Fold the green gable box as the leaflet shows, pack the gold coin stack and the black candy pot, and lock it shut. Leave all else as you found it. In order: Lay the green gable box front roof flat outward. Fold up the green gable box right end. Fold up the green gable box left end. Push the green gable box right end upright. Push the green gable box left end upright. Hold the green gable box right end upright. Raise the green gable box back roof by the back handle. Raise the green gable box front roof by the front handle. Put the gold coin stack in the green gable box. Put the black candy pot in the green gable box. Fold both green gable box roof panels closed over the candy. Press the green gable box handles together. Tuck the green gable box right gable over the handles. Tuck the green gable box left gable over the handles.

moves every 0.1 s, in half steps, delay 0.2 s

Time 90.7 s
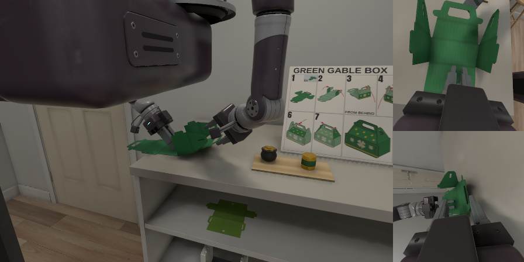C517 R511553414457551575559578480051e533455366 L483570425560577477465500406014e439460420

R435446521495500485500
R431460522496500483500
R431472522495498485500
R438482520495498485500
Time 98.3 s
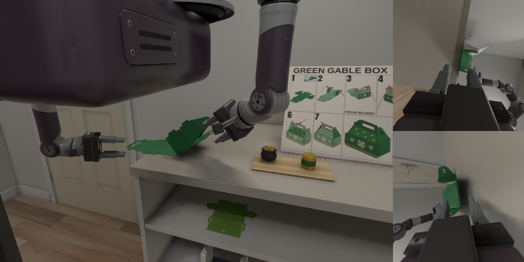C517 R510553410452552570558579481048e534454364 L436573435599509513510401497045e383500416

R469526539503502503500 L565494505
R480516524 L542496502
hold
R499498497500500500500
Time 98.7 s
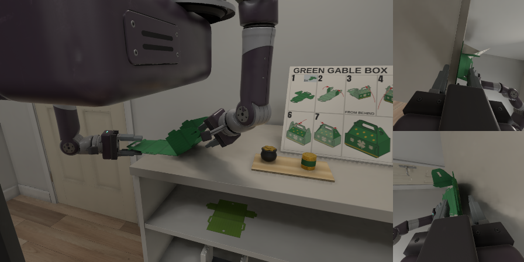C517 R503560420451550571556581482048e528463371 L451572438599509514510401497045e395499419

hold
hold
R500500500500500500460 L501498498500500500460
R500500500500500500460 L501498498500500500460
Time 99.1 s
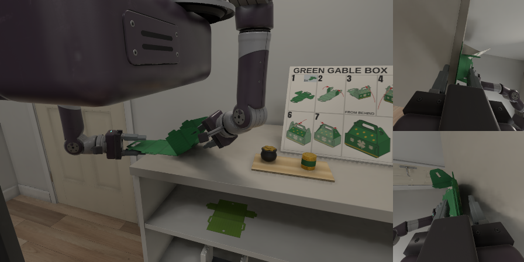C517 R502560421451550572555581482048e527463372 L453572438599509514510401497045e397499420

R499498497500500500473 L501498498500500500476
hold
hold
hold
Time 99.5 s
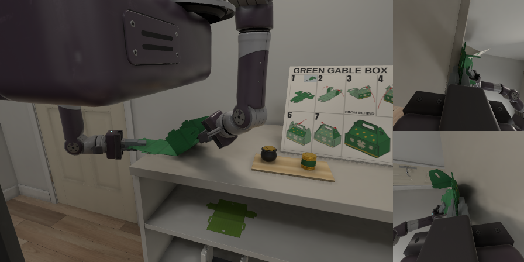C517 R502560421451550572555581482006e527464372 L453572438599509514510401497006e397499420

hold
hold
R496492500496500488500 L500490500504500510500
R488484504493500475500 L500484500506500522500
R483480504489500470500 L501480498507500525500
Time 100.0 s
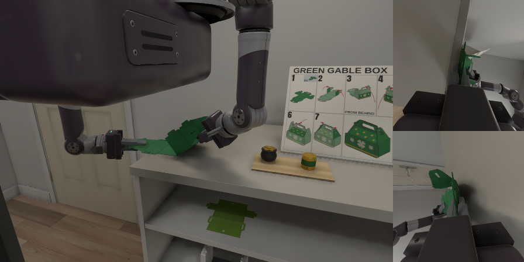C517 R502560421451550571556581482006e527463372 L453572438599510514510401497006e397499420

R483482504489500470500 L503478497507500525500
R483484504489498470500 L506478496509500525500
R481484503490498470500 L508478497508500527500
R480484503490500470500 L508478497507502526500
